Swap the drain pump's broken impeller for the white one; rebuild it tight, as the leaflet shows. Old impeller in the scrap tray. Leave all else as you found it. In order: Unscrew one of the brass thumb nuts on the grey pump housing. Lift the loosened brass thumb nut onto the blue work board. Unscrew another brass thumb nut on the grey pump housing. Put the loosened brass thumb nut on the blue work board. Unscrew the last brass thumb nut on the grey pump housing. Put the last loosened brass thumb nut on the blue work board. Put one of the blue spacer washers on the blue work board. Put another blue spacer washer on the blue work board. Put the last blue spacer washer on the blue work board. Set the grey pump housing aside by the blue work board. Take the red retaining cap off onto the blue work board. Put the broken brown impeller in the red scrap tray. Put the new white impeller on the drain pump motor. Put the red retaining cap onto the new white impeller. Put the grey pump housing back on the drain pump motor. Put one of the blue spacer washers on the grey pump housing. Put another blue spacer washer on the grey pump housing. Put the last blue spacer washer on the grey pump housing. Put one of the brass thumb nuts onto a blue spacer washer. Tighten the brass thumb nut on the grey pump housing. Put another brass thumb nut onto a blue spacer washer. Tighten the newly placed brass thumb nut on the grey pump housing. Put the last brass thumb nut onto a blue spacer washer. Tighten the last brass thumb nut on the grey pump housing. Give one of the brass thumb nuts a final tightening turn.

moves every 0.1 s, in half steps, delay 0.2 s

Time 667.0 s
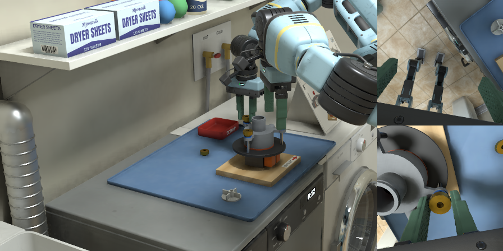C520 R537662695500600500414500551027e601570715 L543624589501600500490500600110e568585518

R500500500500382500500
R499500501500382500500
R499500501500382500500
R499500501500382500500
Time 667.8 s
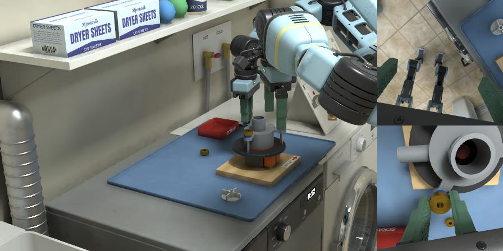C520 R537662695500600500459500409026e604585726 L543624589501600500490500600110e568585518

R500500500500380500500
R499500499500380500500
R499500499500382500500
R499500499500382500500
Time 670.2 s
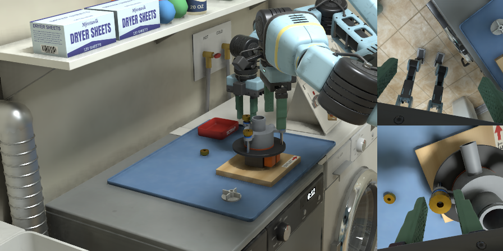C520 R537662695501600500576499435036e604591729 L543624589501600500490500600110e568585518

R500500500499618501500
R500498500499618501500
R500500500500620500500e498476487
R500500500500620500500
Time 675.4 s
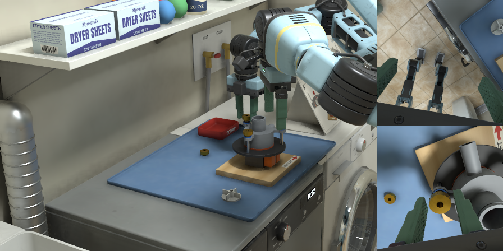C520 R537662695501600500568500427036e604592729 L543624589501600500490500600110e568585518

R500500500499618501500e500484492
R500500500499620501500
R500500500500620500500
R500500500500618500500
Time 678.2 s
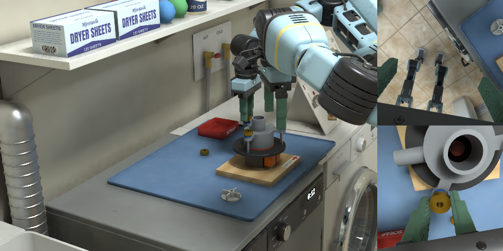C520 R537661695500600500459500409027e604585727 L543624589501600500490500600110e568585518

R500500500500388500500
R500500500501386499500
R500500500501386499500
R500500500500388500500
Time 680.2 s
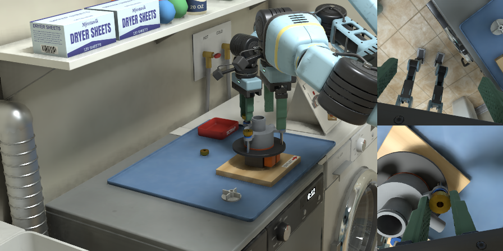C520 R537661695500600500468500595027e604599732 L543624589501600500490500600110e568585518

hold
R500498500500502500500
R500486500500512500500
R497476503500528500500
R489474512500552500500
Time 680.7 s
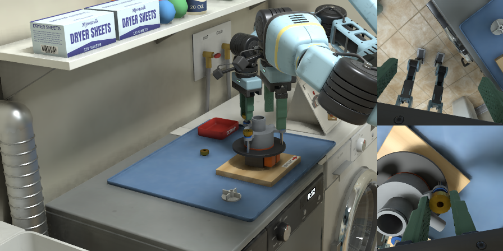C520 R537660695500600500469500595027e604599732 L543624589501600500490500600110e568585518

R479484522500576500500
R469508534500590500500
R459534541500596500500
R458552545500600500500
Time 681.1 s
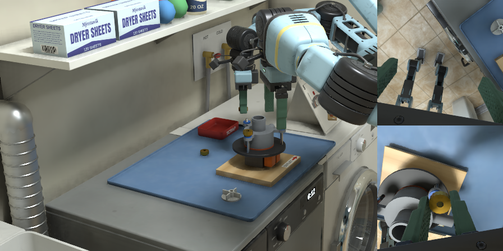C520 R534656698500600500505500600027e603596731 L543624589501600500490500600110e568584518

R459558544501604501500
R460560542500606503500e467508488
R460562539500606503500e466512487
R462564538501604501500
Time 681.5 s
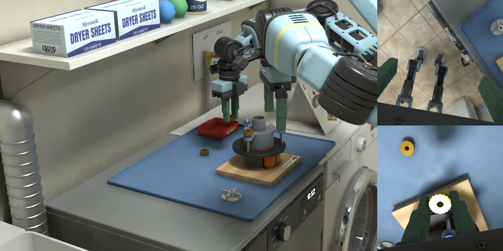C520 R526666707501600500573499569027e597595728 L543624589501600500490500600110e568585518

R463566537500602500500
R464566535499598501500
R469568534500592503500
R475562526501582501500
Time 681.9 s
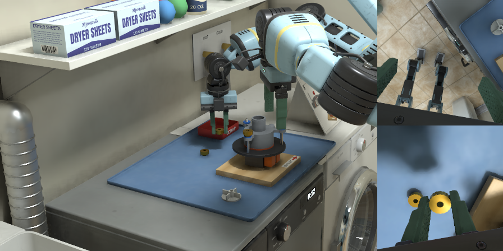C520 R517680716501600500600499497027e588597724 L543624589501600500490500600110e568585518

R484552518500568500500
R492536509499540501500
R497520503
hold
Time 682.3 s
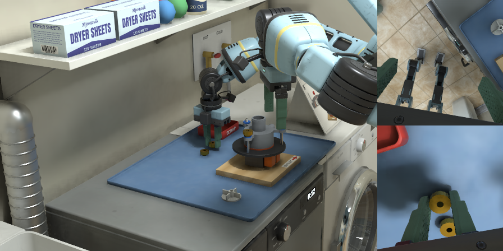C520 R512693722501600500579499439027e579601719 L543624589501600500490500600110e568585518

hold
R500504500501500499500
hold
hold
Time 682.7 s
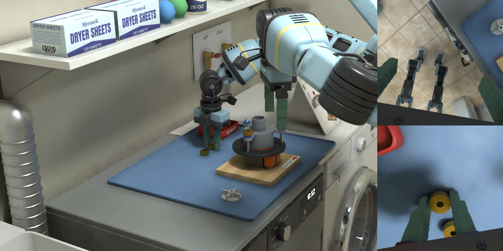C520 R512695722500600500576500434027e579602719 L543624589501600500490500600110e568585518

R500500500
hold
hold
hold
R500500500500500500513
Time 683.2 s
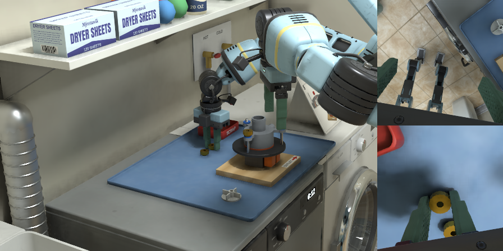C520 R511695722501600500575500434027e578602718 L543624589501600500490500600110e568585518

hold
hold
hold
hold
R500488500
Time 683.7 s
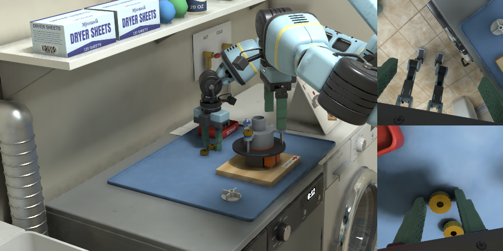C520 R511695722501600500575500434040e578602718 L543624589501600500490500600110e568585518

R501474499500502500500
R508456486500526500500
R514440467500558500500
R520426453500578500500
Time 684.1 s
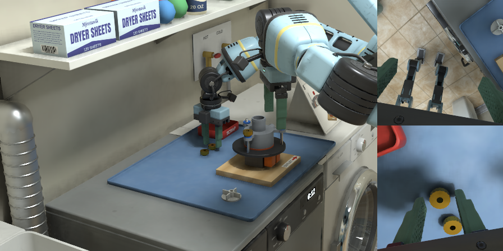C520 R512691722500600500573500432040e579601719 L543624589501600500490500600110e568585518

R526420443500586500500
R529420434500590500500
R530424430499594499500
R532428425499598499500
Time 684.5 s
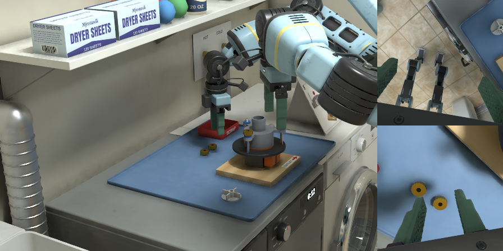C520 R516675710500600500523500403040e585588718 L543624589501600500490500600110e568585518

R531432423499602499500
R534436420500602497500
R535442415500602497500
R534452417500596500500e519434436
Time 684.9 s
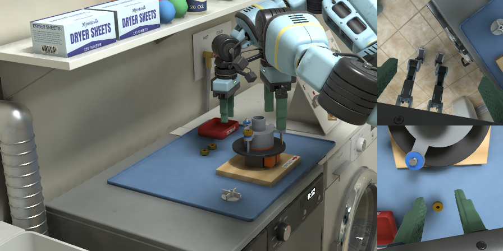C520 R523660694500600500451500413040e590572710 L543624589501600500490500600110e568585518

R533464421500586500500e520458461
R532478425499582499500e514482485
R528498433499584499500e501498496
R521516448500586500500e493508504
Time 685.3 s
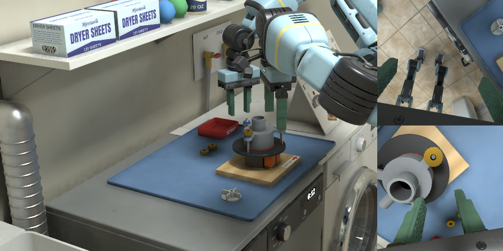C520 R530650678500600501410500457040e595558697 L543624589501600500490500600110e568584518

R512530470500586500500e485520516
R505528489499568501500e487522520
R501516496497534500500e492514514
Re497504506
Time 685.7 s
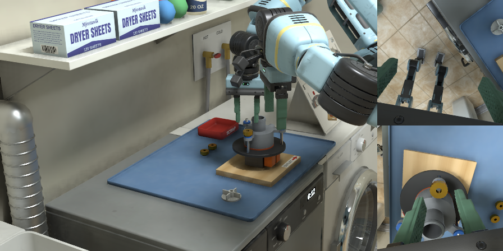C520 R534653667500600501402500519040e593559698 L543624589501600500490500600110e568585518

hold
hold
R500510500500516500500e495512509
R501522501500532500500e489522517
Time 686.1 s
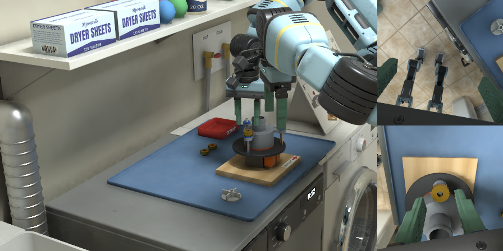C520 R534655666500600500406500534040e592561700 L543624589501600500490500600110e568584518

R501530501500536500500e485526519
R500532500500532500500e483522515
R501526499500518500500e486520512
R499514499e492516509
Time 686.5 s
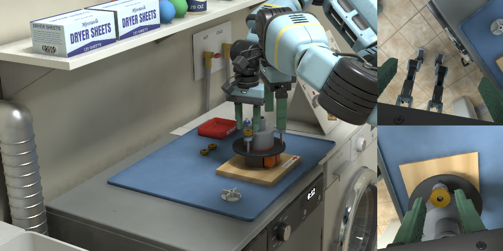C520 R535660667500600500415500553040e591564703 L543624589501600500490500600110e568585518

R500506500e497510506
R500502500500500500500e499502501
hold
R500500500500500500460
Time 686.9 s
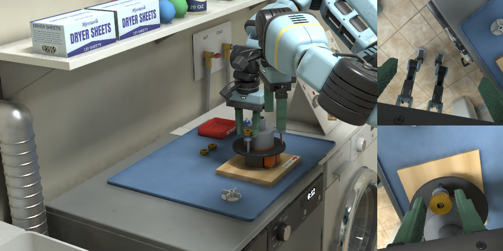C520 R535663666500600500418500558040e589568705 L543624589501600500490500600110e568585518

hold
hold
hold
hold
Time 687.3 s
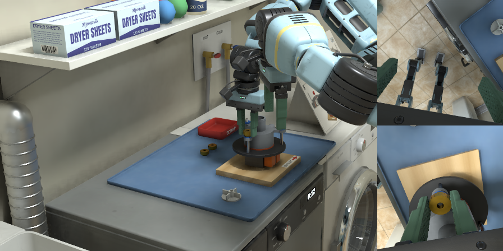C520 R535663666500600500418500558028e589568704 L543624589501600500490500600110e568585518

hold
R501500499500450500500
R501500499500400500500
R500500500500382500500
R500500500500382500500e497540533
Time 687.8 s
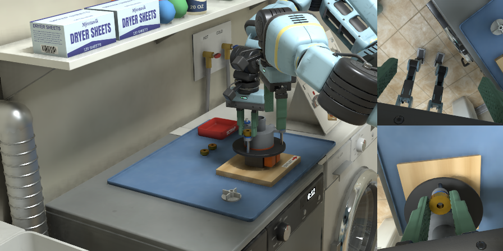C520 R535663666500600500406500535027e588569706 L543624589501600500490500600110e568585518

R500500500501382499500
R500500500501380499500
R499500499500380500500
R499500499499382499500
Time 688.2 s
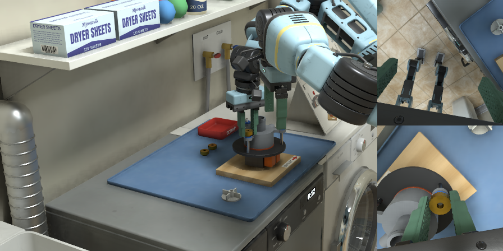C520 R535663666500600500414500449027e588576712 L543624589501600500490500600110e568585518

R499500499501382499500
R499500499500380500500e498524514
R499500499500380500500
R499500499500382500500
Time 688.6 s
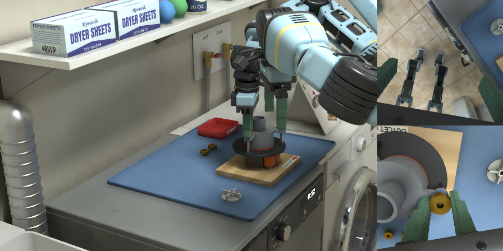C520 R535663667500600500475500403027e588581716 L543624589501600500490500600110e568585518

R500500497500382500500e496524510
R500500497501380499500
R498500496500380500500
R498500496500382500500
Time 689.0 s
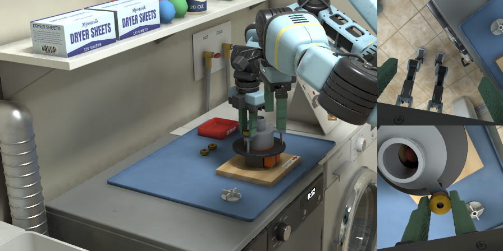C520 R535663667500600500569500427027e587586719 L543624589501600500490500600110e568585518

R498500496499382499500
R500500497499380499500e497518506
R500500497499380499500
R501500496500382497500
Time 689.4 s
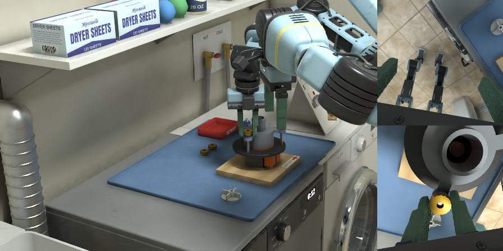C520 R535662667500600500600500508027e587589720 L543624589501600500490500600110e568585518

R501500496501382499500
R501500496500380497500e496514504
R501500496500380497500
R501500496501398499510
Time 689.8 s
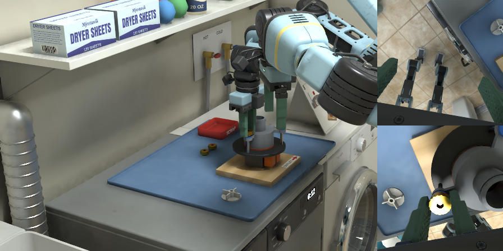C520 R534662667500600500556500583027e587592721 L543624589501600500490500600110e568585518

R501500496500480500500
R501500499500568500500e500494497
R500500500500610500500
R500500500500618500500e500492497
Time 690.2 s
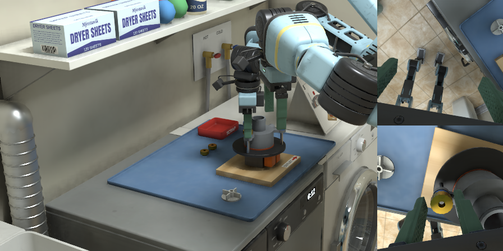C520 R535662666500600500520500598037e586594721 L543624589501600500490500600110e568585518

R500500500500618500500
R500500500500618500500
R500500500499618501500
R500500500499618501500e503490497
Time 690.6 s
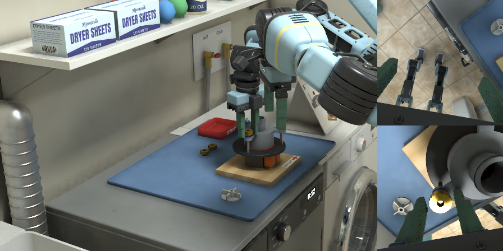C520 R535662666500600501583499556037e586592721 L543624589501600500490500600110e568585518

R500500500500618500500
R499500501500618500500
R500500500500618500500e503486494
R500500500500618500500
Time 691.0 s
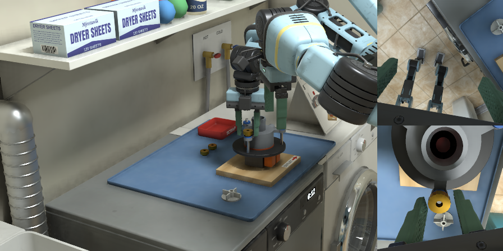C520 R535662666500600500592500461037e587589719 L543624589501600500490500600110e568584518

R501500501500618500500
R500498500501618501500e503486494
R500500500501618501500
R500500500500618500500
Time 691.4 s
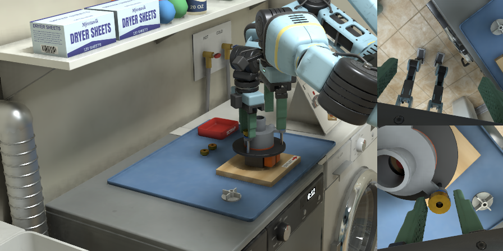C520 R535662666500600500527500404037e587585718 L543624589501600500490500600110e568585518

R500500500499618501500
R500500500500618500500
R500500500500618500500
R499498499501618501500e501474482
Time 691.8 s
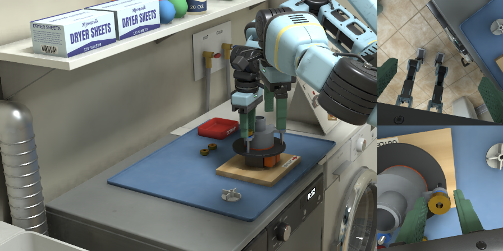C520 R535662666500600500452500412037e588581715 L543624589501600500490500600110e568585518

R500500500500618500500
R500500500500618500500
R500500500500618500500
R500500500500610500500
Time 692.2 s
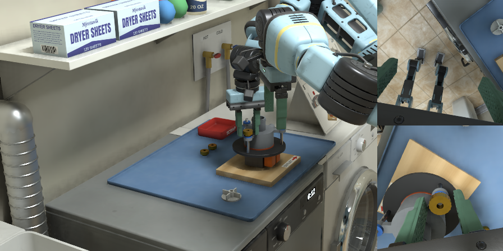C520 R535662666500600500400500494037e588575711 L543624589501600500490500600110e568585518

R500500500500568500500e501484484
R500500500500524500500
hold
hold
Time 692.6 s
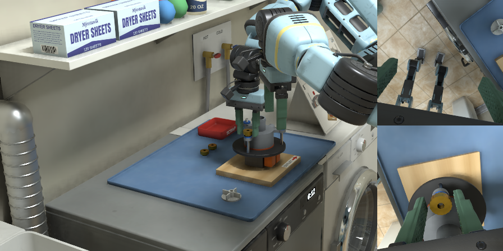C520 R535662666500600500416500555037e588568705 L543624589501600500490500600110e568585518

R500500500500450500463
R500498500500400500500
R500500500500382500500
R501500501500380500500
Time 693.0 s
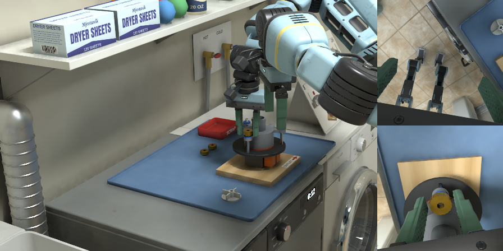C520 R535662666500600500405500532028e588570707 L543624589501600500490500600110e568585518

R499500501500380500500e497536527
R499500501500382500500
R499500501500382500500
R499500501500380500500
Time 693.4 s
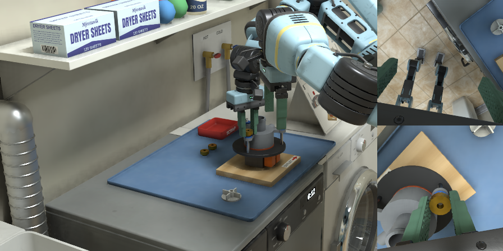C520 R535662666500600500416500446026e588577713 L543624589501600500490500600110e568585518

R497500500500380500500
R497500500500382500500e496526513
R497500500500382500500
R497500500500382500500
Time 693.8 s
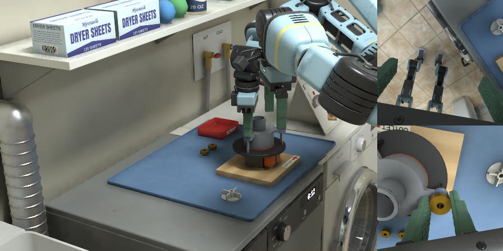C520 R535662667500600500490500401026e588582716 L543624589501600500490500600110e568585518

R499500499500380500500
R499500499500380500500
R497500497500382500500e497520509
R497500497500382500500
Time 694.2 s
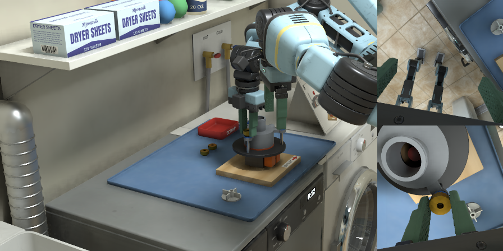C520 R535662667500600500571500430026e587586719 L543624589501600500490500600110e568585518

R498500496499380499500
R500500497499380499500
R500500497499382499500
R500500497499382499500e497516506
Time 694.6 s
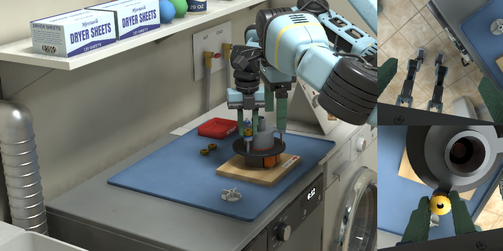C520 R535662667500600501599500512026e587590720 L543624589501600500490500600110e568585518

R500500497499380499500
R501500496500380500500
R501500496500380500500
R501500499501398499510e497510503
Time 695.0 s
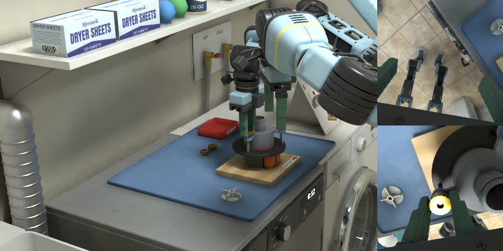C520 R534662667500600500553500585026e587593721 L543624589501600500490500600110e568585518

R501500499501480499500
R501500499500568500500
R500500500500610500500e500492497
R500500500500620500500
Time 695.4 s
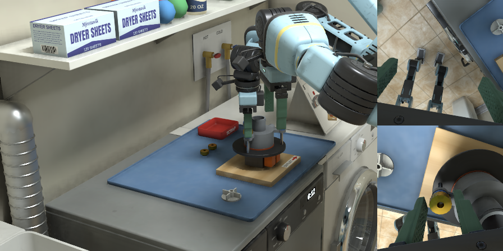C520 R535662666500600500516500599036e586594722 L543624589501600500490500600110e568585518

R500500500500620500500
R500500500499618501500
R500500500499618501500e503492497
R500500500500618500500
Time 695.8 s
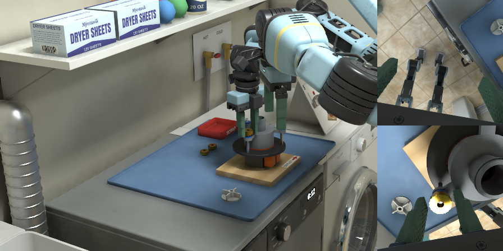C520 R535662666500600500587499550036e586592721 L543624589501600500490500600110e568585518

R500500500500618500500
R500498500500618500500e501488496
R500500500500618500500
R500500500500620500500
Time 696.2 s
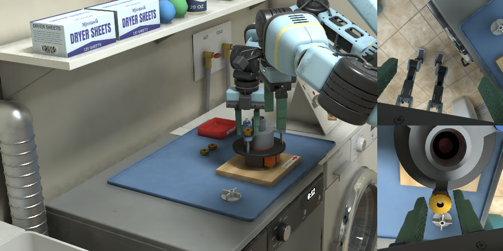C520 R535662666500600500597500474036e587589719 L543624589501600500490500600110e568585518

R500500500501620501500e503482491
R500500500501618501500
R500500500500618500500
R500498500500618500500e503482491
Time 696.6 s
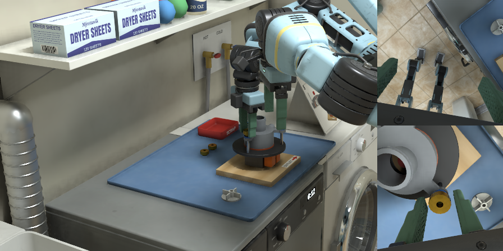C520 R535662666500600500540500408036e587585718 L543624589501600500490500600110e568585518

R500500500500618500500
R500500500501618501500
R500500500501618501500
R500500500500618500500e504476484
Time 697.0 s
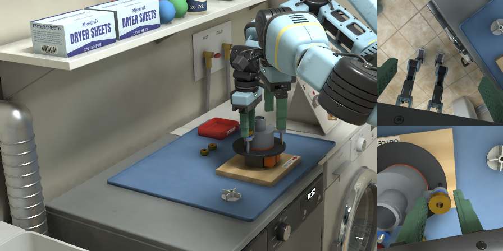C520 R535662666501600500454500411036e588581716 L543624589501600500490500600110e568585518

R500500500500618500500
R500500500500618500500
R500500500500618500500e502470477
R500500500500610500500
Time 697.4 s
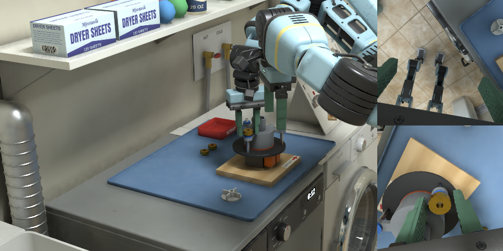C520 R535662666501600500400501491036e588575711 L543624589501600500490500600110e568585518

R500500500500570500500
hold
hold
hold
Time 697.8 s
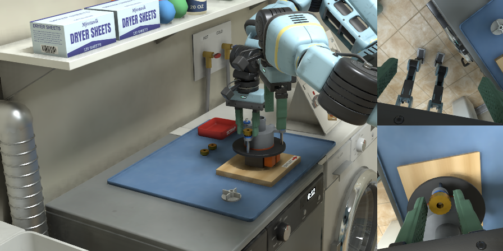C520 R535662666501600500415501553036e588569706 L543624589501600500490500600110e568585518

R500500500500450500464
R500500500500400500500
R501500501500382500500
R500500500500382500500e498536528
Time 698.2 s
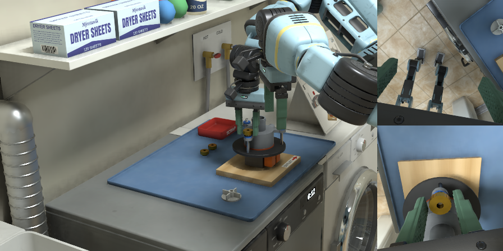C520 R535662666501600500405501530028e588570707 L543624589501600500490500600110e568585518

R500500500500382500500
R499500501500382500500
R499500501500380500500
R499500501500380500500
